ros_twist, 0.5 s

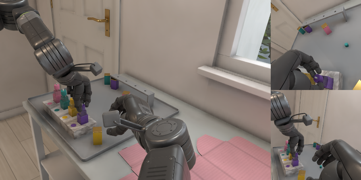R 431 -185 158, -9 71 -70, 66 57 50, 36, tips 15 21 124, 21 72 125, 4 72 125, -12 73 122, -28 75 109. L 458 14 98, 0 0 -100, -81 -59 0, 18, tips 15 -31 124, 24 -64 125, 6 -63 125, -10 -40 66, -21 -39 60. Base. Camera 149 -551 472, 62 65 -44, 74 -68 5

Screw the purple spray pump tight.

right_twist: {linear: {x: 0.000, y: 0.000, z: 0.000}, angular: {x: 0.00, y: 0.00, z: 0.00}}
right_gripper: {position: 0.037}
right_thumb: {thumb_x: 0.000, thumb_y: 0.000, thumb_z: 0.000}
right_index: {index_x: 0.000, index_y: 0.000, index_z: 0.000}
right_middle: {middle_x: 0.000, middle_y: 0.000, middle_z: 0.000}
right_ring: {ring_x: 0.000, ring_y: 0.000, ring_z: 0.000}
right_little: {little_x: 0.000, little_y: 0.000, little_z: 0.000}
left_twist: {linear: {x: 0.001, y: 0.001, z: 0.001}, angular: {x: 0.01, y: 0.00, z: -0.31}}
left_gripper: {position: 0.000}
left_thumb: {thumb_x: 0.004, thumb_y: -0.041, thumb_z: -0.014}
left_index: {index_x: -0.004, index_y: 0.021, index_z: -0.006}
left_middle: {middle_x: 0.000, middle_y: 0.020, middle_z: -0.008}
left_ring: {ring_x: 0.000, ring_y: 0.000, ring_z: -0.006}
left_little: {little_x: 0.000, little_y: 0.001, little_z: -0.005}
cmd_vel: {linear: {x: 0.000, y: 0.000}, angular: {z: 0.000}}
